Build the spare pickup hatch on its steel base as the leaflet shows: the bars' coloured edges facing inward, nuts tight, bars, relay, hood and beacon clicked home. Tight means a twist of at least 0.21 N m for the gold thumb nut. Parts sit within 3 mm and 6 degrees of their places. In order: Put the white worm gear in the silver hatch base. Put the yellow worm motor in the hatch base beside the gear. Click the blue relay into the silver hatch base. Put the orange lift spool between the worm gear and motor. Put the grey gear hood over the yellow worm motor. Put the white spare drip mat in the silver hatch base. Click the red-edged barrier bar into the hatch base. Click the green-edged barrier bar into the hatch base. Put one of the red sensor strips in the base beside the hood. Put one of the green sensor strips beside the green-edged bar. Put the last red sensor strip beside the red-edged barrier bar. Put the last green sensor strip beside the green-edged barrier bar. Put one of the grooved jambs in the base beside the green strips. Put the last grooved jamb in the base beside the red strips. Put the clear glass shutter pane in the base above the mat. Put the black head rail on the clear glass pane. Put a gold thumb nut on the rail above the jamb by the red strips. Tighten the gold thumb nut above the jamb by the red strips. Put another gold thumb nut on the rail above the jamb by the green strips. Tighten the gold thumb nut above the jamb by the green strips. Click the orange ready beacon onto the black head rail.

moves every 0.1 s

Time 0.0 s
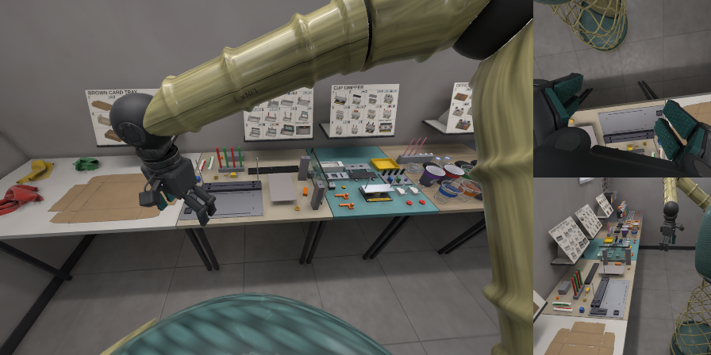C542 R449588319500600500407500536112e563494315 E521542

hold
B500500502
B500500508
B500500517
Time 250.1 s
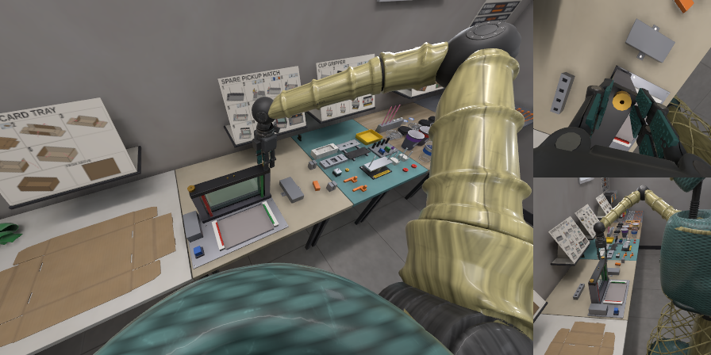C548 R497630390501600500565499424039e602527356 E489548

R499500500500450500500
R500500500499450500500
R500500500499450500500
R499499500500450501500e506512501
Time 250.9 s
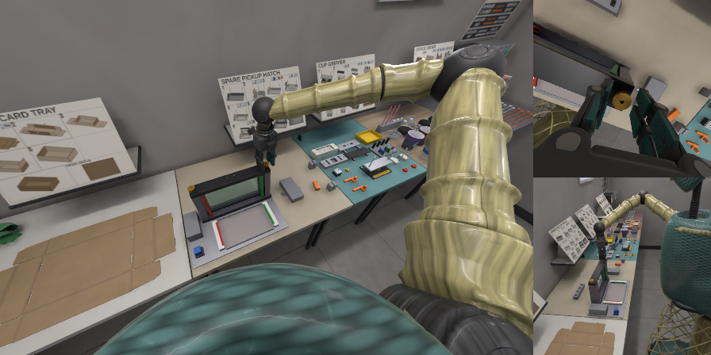C548 R497630390501600500578499562039e606536358 E489548

R499500499500450500500
R499500500499450500500
R499500500499450500500
R500500499500450500500
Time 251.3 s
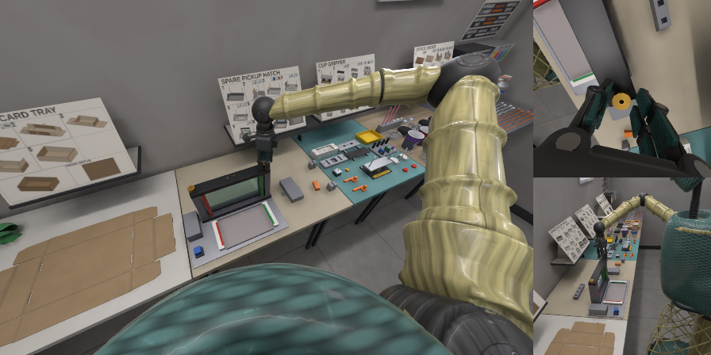C548 R497629390500600500522500598039e607539359 E489548

R500500499500450500500e504510501
R500500500500450500500
R500500501500450500500
R499500500500450500500
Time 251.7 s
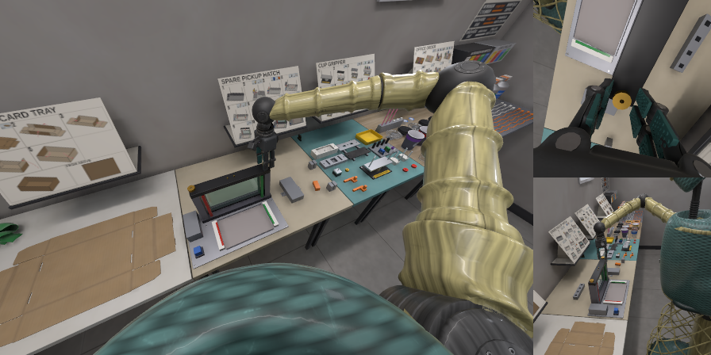C548 R497630390500600500440500580039e609543359 E489548

R499499499500450500500e502508501
R499499499500450500500
R500500500499450500500
R500500500499450500500
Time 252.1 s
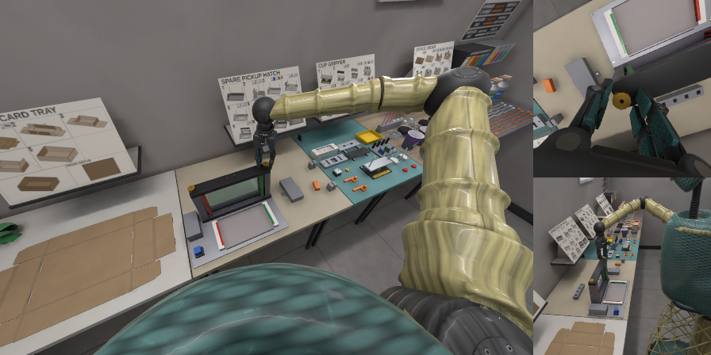C548 R497630390500600500401500516039e609546359 E489548

R499500500500450500500e502508501
R499500499500450500500
R500500499500460500500
R500500500500479500500
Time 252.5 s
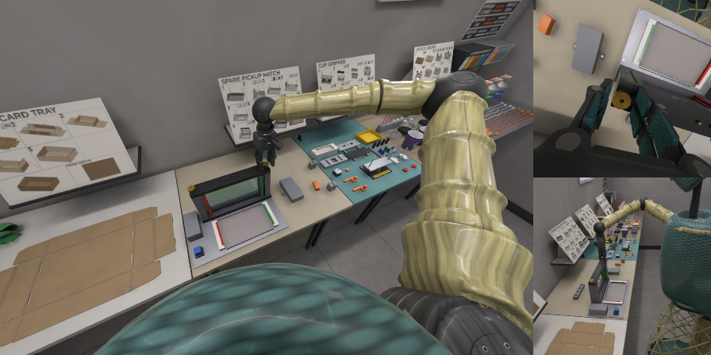C548 R497630390500600499412500453039e610548360 E489548

hold
R499500500
hold
R500500500500510500477
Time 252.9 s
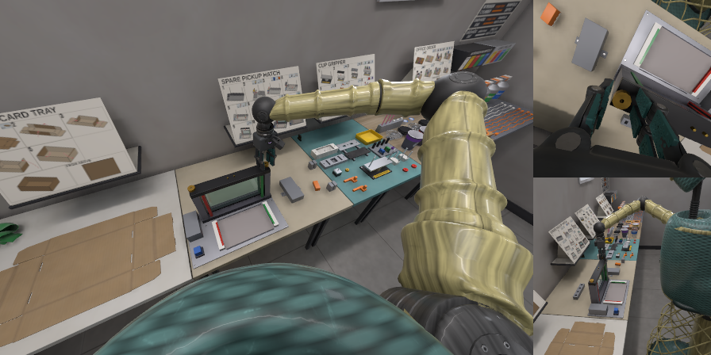C548 R497630390500600499417500443039e610548360 E489548

R500500500500530500500
R500499500501545500500e500496499
R499499500501550500500
R499499500500551500500
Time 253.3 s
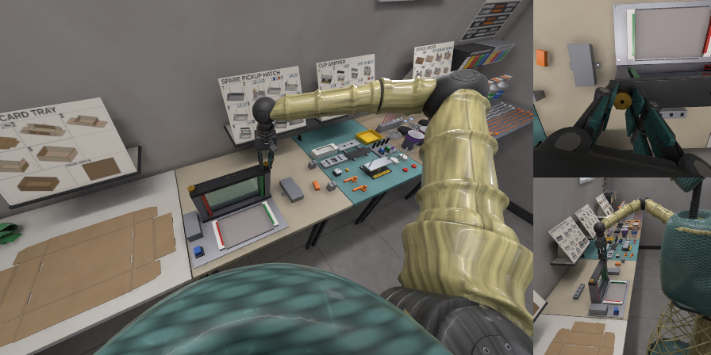C548 R497630390500600500400500499024e610547359 E489548

R499499500500551500500
R499499500500551500500e500495499
R499499500500551500490
R499499500500551499500
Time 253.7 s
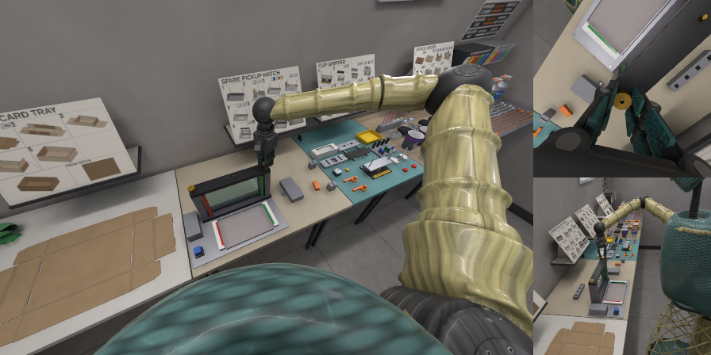C548 R497630390500600500429500570023e609544359 E489548

R499499500500550499500e498494500
R499499500500550500500
R500499500500551500500
R500499500500551500500
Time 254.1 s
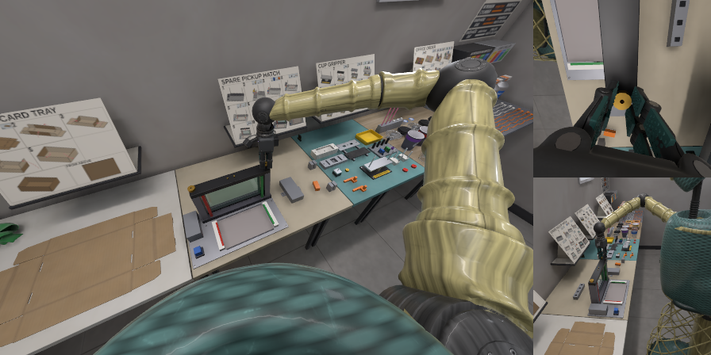C548 R497630390500600500498500600023e608541359 E489548

R499499500500551500500
R499499500500550499500e498493499
R499499500500550499500
R499499500500551500500
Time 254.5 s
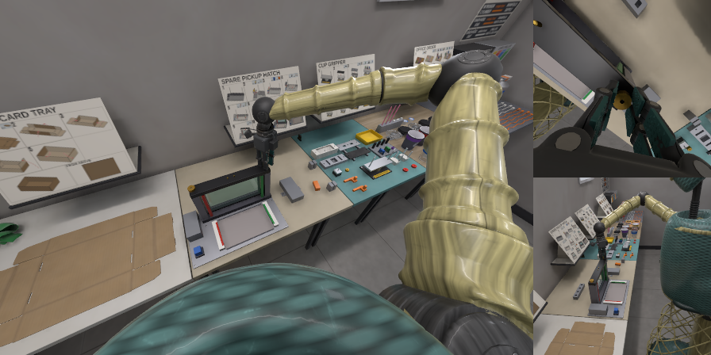C548 R497630390501600499569500573023e607537358 E489548

R499499500501551500500
R500499500500550499500e497492499
R500499500500550499500
R500499500500551499500
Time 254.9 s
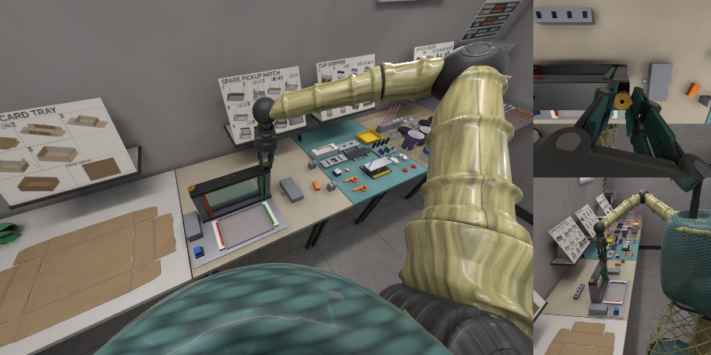C548 R497630390500600499600500504023e605533358 E489548

R500500500501551499500e496489498
R500500500501551499500
R500500500500551499500
R500500500500551499500
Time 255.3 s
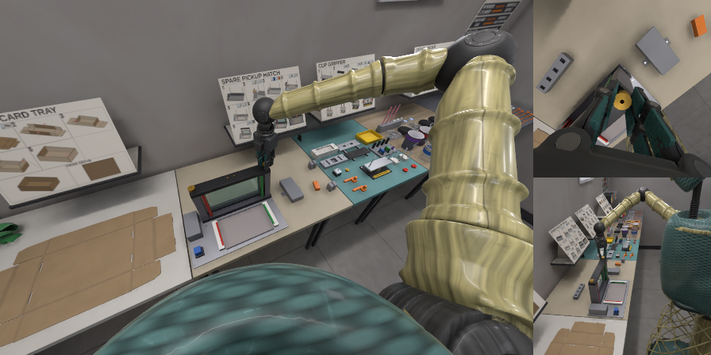C548 R497630390500600499573500432023e603528357 E489548

R500500500500550499500e494489498
R500500500500550499500
R500500500500545499500
R500500500500527499500
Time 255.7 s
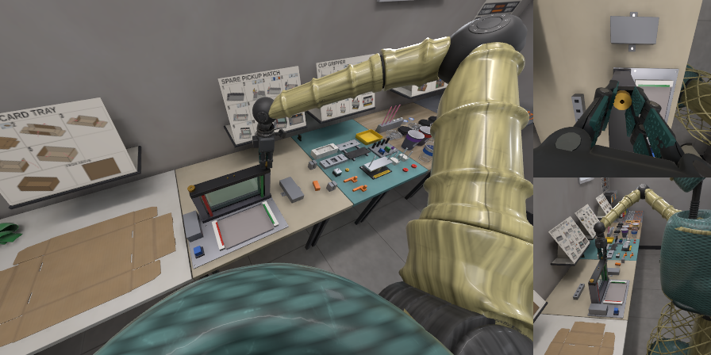C548 R497630390500600500516500401023e601523356 E489548

R500500500500509499500
hold
hold
R500500500500478500516e505509502
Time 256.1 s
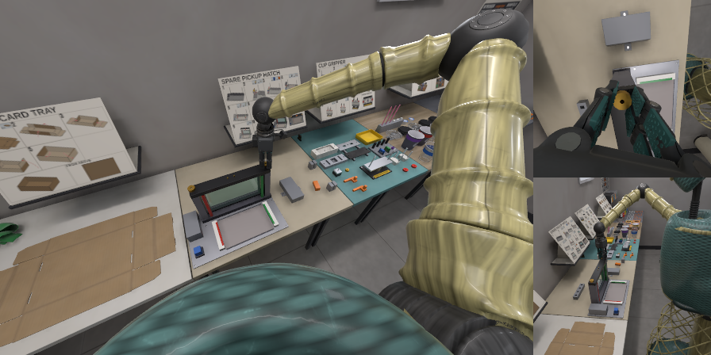C548 R497630390500600500500500400023e600522355 E489548

R500500500500457500500
R500500500500451500500
R499499500500450500500
R499499499500449500500e506514503
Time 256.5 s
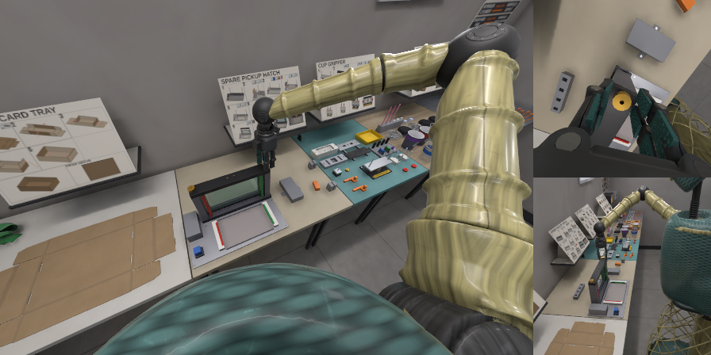C548 R497630390500600500565500424039e603527356 E489548

R499500500500450500500
R500500500500450500500
R500500500500450500500
R499499499500450500500e504512502
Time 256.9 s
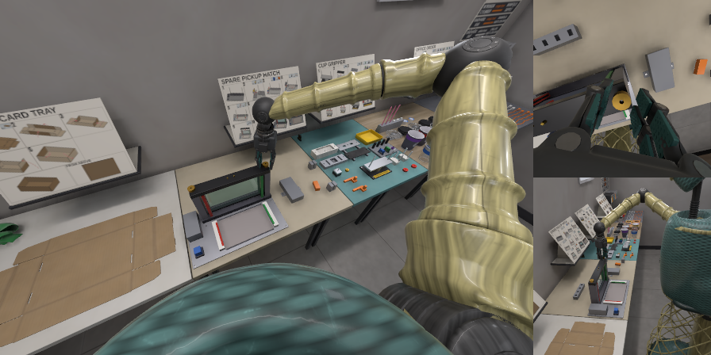C548 R497630390500600500600500491039e605532357 E489548

R499500499500450500500
R499500500500450500500
R500500500499450500500
R500500500499450500500
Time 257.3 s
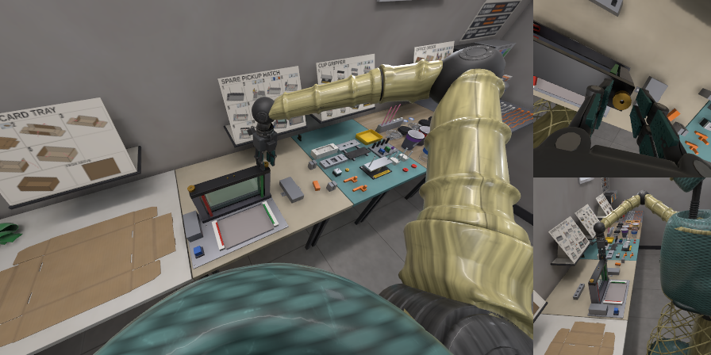C548 R497630390501600500578500563039e606536358 E489548

R499500500500450500500e506510501
R499500500500450501500
R500500499500450500500
R500500499500450500500
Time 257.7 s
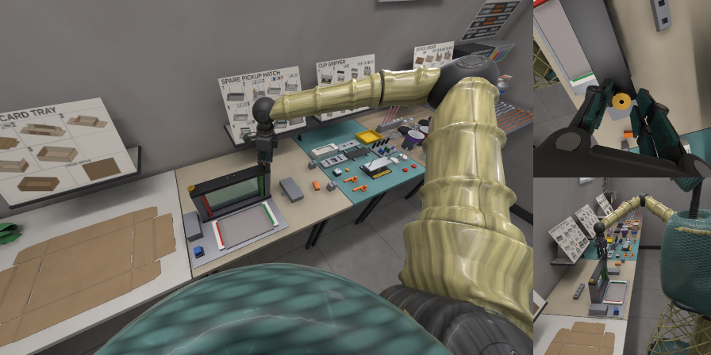C548 R497630390500600500521500598039e608540359 E489548

R499499500500449500500e503509501
R499499500500450500500
R500501500500450500500
R500500500500450500500
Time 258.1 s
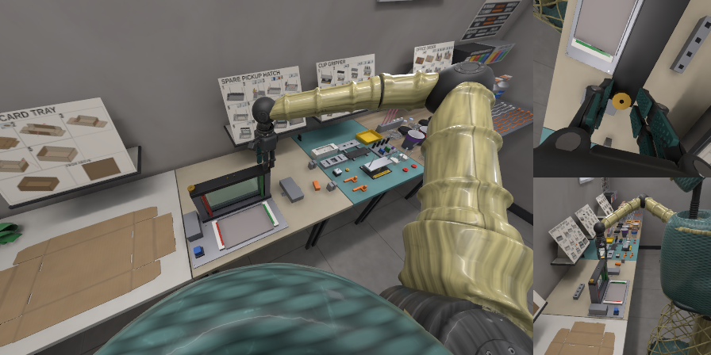C548 R497630390500600500439500579039e609543359 E489548

R500499500500450500500
R499499499500450500500e503509501
R499500499499450500500
R500501500499450500500
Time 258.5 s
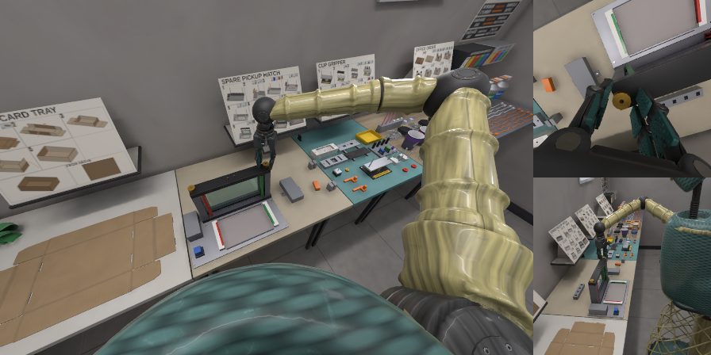C548 R497630390500600499401500515039e610547359 E489548

R500500500500450500500
R499500499500450500500
R499500499500459500500e501507501
R499500500500480500500
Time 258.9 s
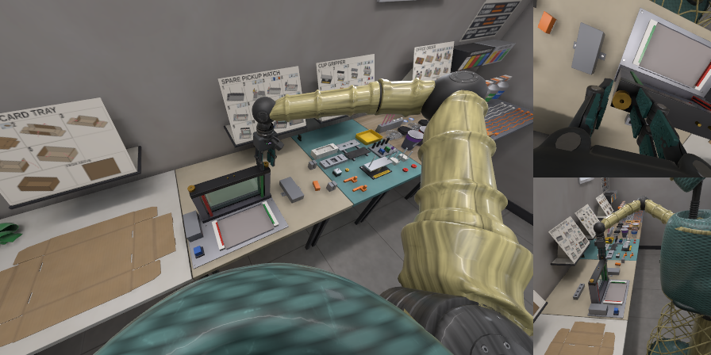C548 R497630390500600499416500446039e610549360 E489548

R500500500500495500500
hold
hold
hold
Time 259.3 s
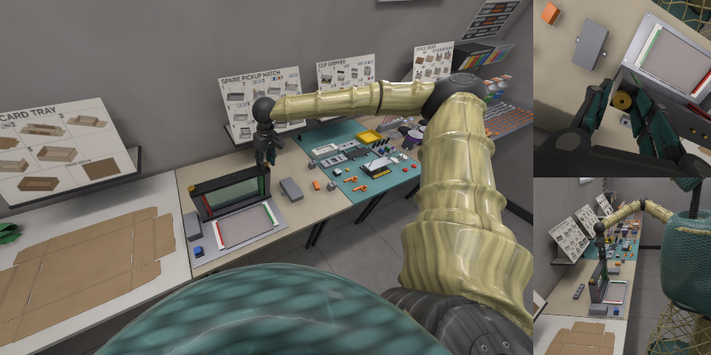C548 R497630390500600499418500442039e610549360 E489548

R500500500500522500477
R500500501500543500500
R499499500500550500500
R499500500501551499500e499496500
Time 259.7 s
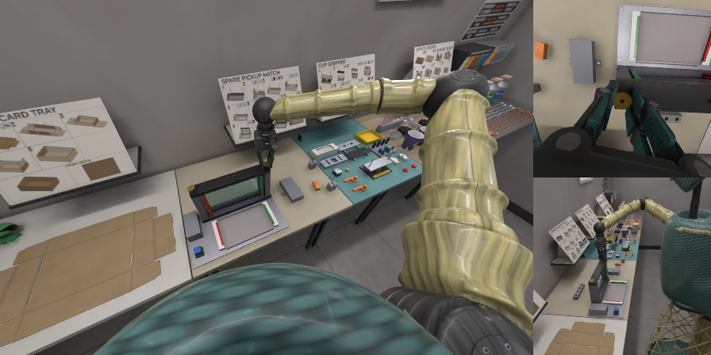C548 R497630390500600499400500490023e610547359 E489548

R499500500500551499500
R499499500500551500500
R499500500500550500490
R499500500500551500500
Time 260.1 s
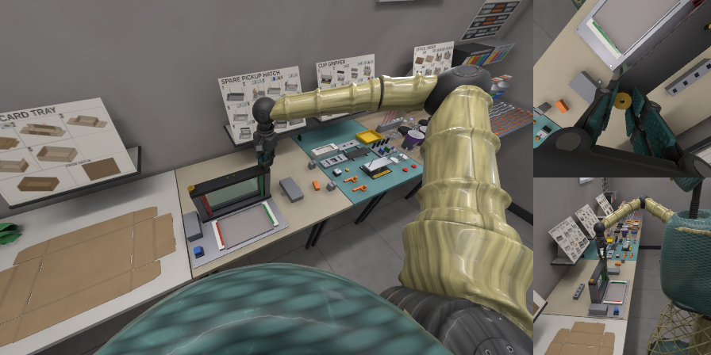C548 R497630390500600499422501563023e609544359 E489548

R499500500500551499500e498495500
R499500500500551499500
R499500500500551500500
R499500500501551500500
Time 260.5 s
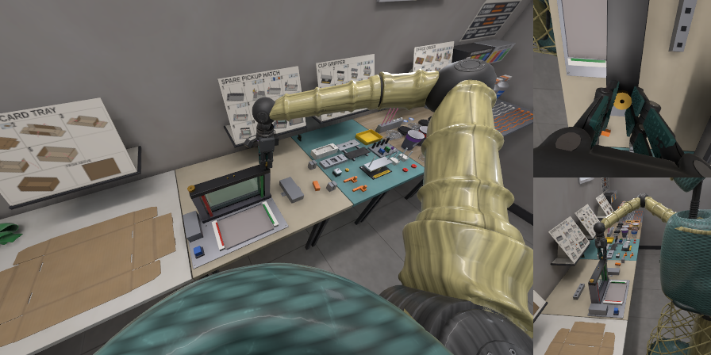C548 R497630390500600499489501599023e608541359 E489548

R499500500500551499500e499494499
R499500500500550500500
R499500500500550500500
R499500500500551499500
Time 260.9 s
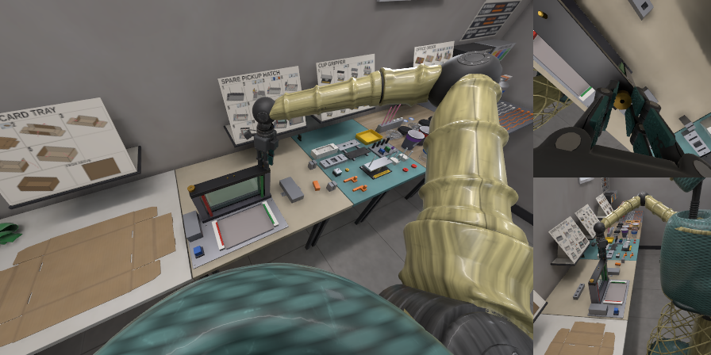C548 R497630390500600499562501579023e607538358 E489548

R499500500501551499500e497492499
R499500500501551499500
R500500500500551500500
R500500500500550500500
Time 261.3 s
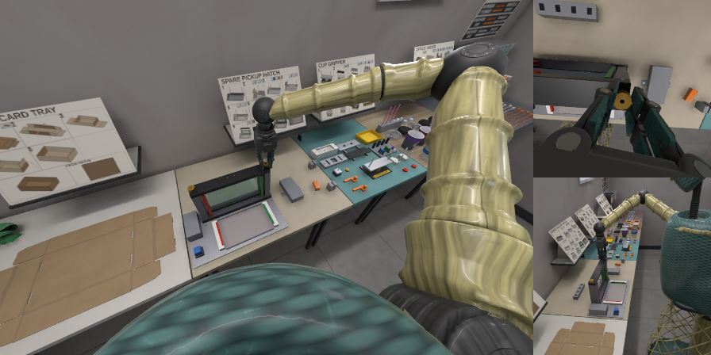C548 R497630390500600499599500512023e606534358 E489548

R500500500500550499500e496491499
R500500500500551499500
R500500500500551499500
R500500500500551499500e494489498
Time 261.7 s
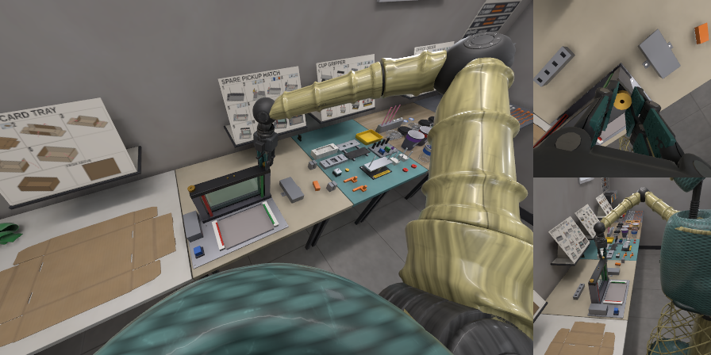C548 R497630390500600499585500447023e604529357 E489548

R500500500500551499500
R500500500500551499500
R500500500500550499500e492489499
R500500500500535499500
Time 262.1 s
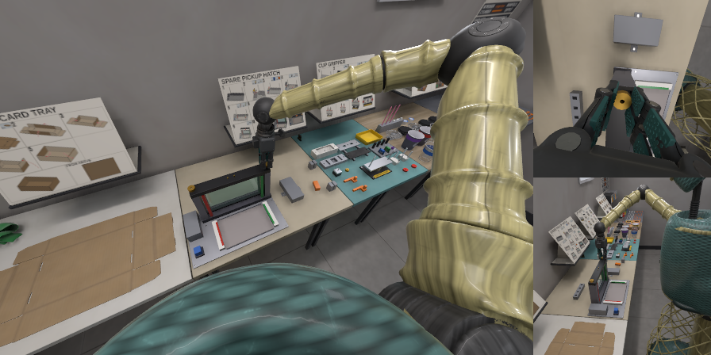C548 R497630390499600500513500401023e602524356 E489548

R500500500499514499500
hold
hold
R500500500500478500516
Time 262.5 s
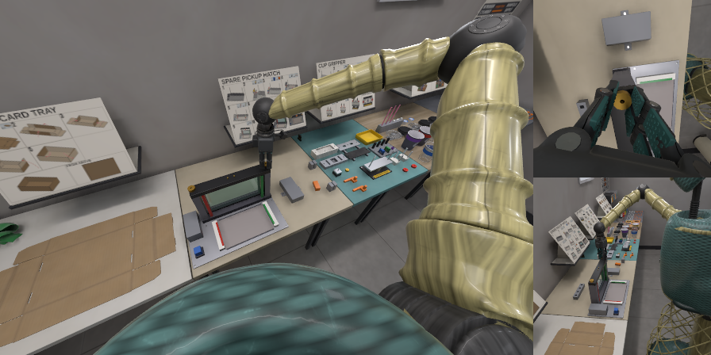C548 R497630390500600499501499400023e601524356 E489548

R500500500500457500500
R500500500500450500500
R500500500500450500500
R499500500500450500500e506514503
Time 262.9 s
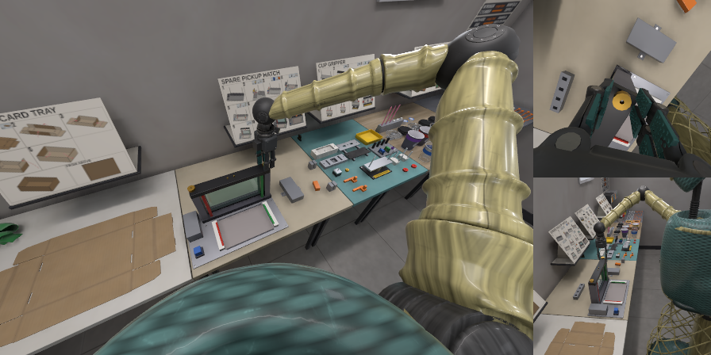C548 R497630390500600500566500425039e603528357 E489548

R499500500500450500500
R500500500500450500500
R500499500500449500500
R499500499500449500500e505512502
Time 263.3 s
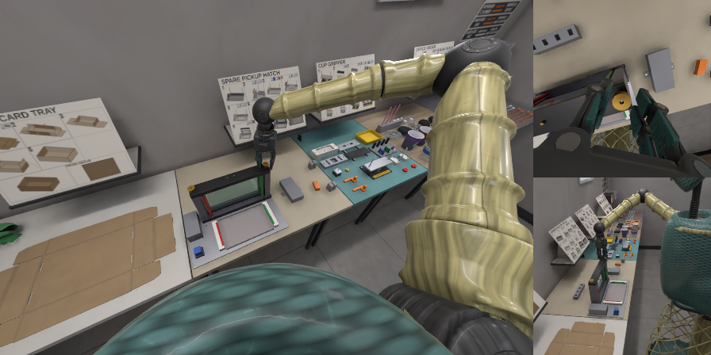C548 R497630390500600500600500492039e605533357 E489548

R499500499500450500500
R500500500500450500500
R500500500500450500500
R499500499500450500500
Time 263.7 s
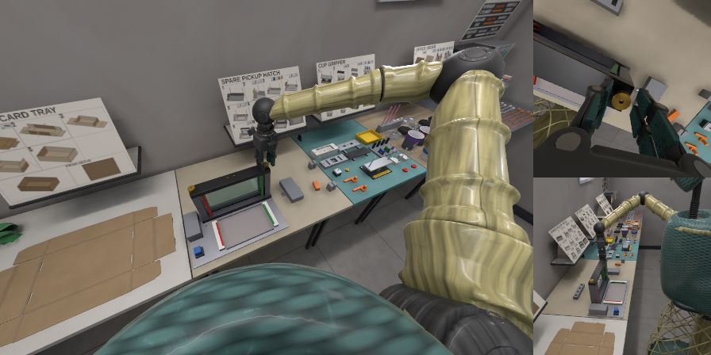C548 R497630390500600500577500564039e606537358 E489548

R499499500500450500500e505510501
R500500500499449500500
R500500500499450500500
R499500500500450501500
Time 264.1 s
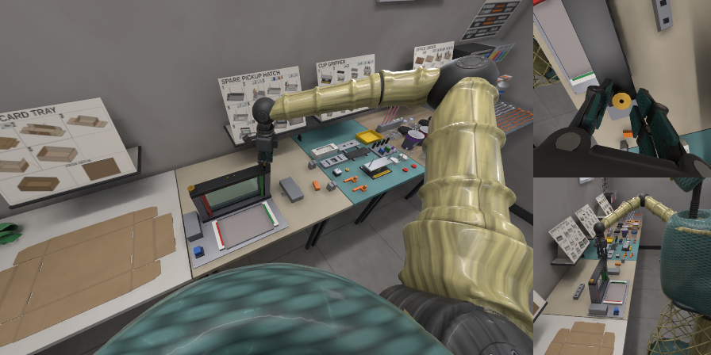C548 R497630390501600499510501599039e608540359 E489548

R499500499500450501500e503510501
R500500499500449500500
R500500500500449500500
R499499500500450500500
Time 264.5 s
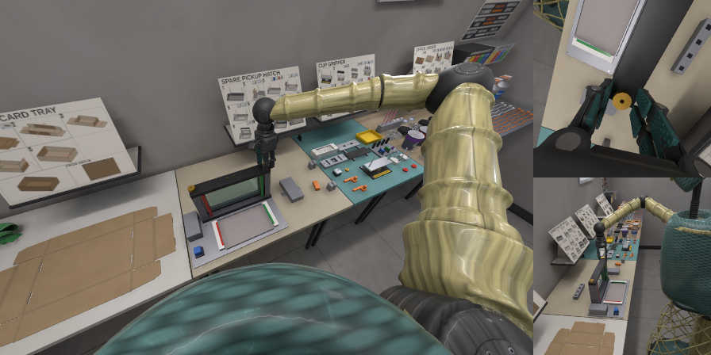C548 R497630390500600499438500578039e609544359 E489548

R499500500500450500500e502508501
R500500500500449500500
R500500500500450500500
R499499500500450500500
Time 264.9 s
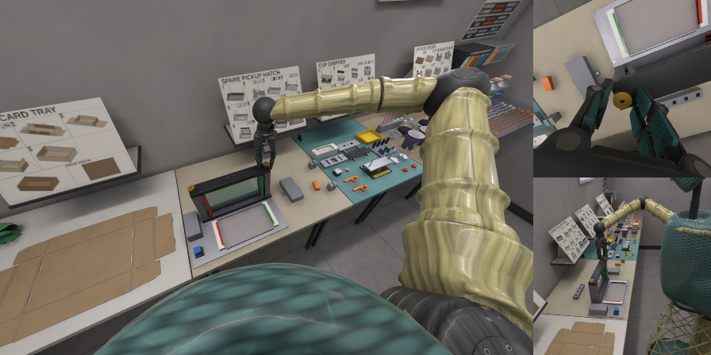C548 R497630390500600499401500513039e610546359 E489548

R499500499500450500500e502508501
R499500499500450500500
R500500500500459500500
R500500500500479500500
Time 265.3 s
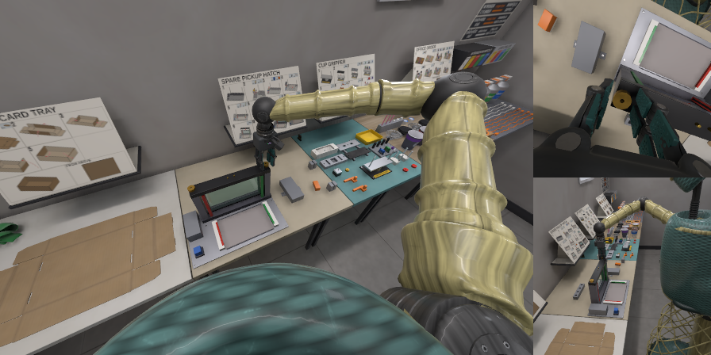C548 R497630390500600499417500445039e610549360 E489548

hold
hold
hold
R500500500500522500477
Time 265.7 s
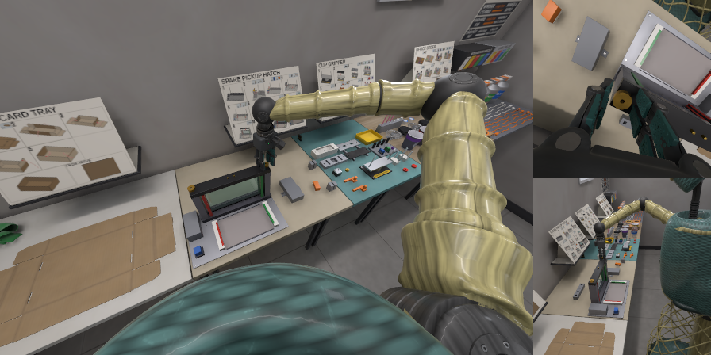C548 R497630390500600499417500444038e610549360 E489548

R500500500500544500500e501496499
R499499499500551500500
R499499500500551500500
R499499500500550500500e500495499
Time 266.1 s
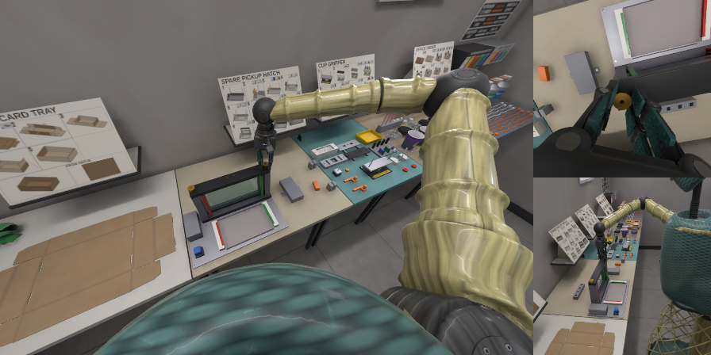C548 R497630390500600499402500518024e610546359 E489548

R499499500500551499500
R500499500500551499500
R500499500500551499500e500494499
R500499500500551499500
